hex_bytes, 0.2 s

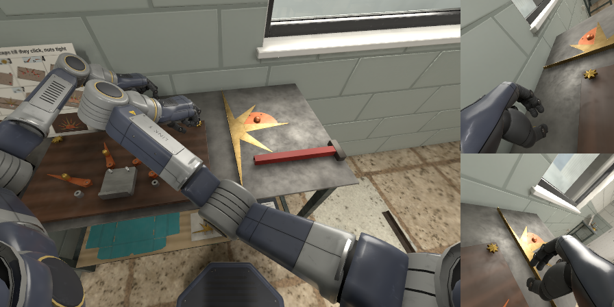R -124 392 399, 17 97 18, 70 -25 67, 19, tips 15 30 125, 24 64 126, 7 64 125, -10 40 66, -21 39 59. L -293 440 572, 17 97 17, -69 24 -68, 19, tips 15 -30 124, 23 -64 125, 6 -64 125, -10 -40 66, -21 -39 59. Base. Head 0 53. Camera 543, 0 80 60, 100 0 0

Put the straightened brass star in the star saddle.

7FF804801800800800CD0800800800800800800800800800800800800800800800800800800800800800CDA8008008008008008008008008008008008008008008007E49B8666800800
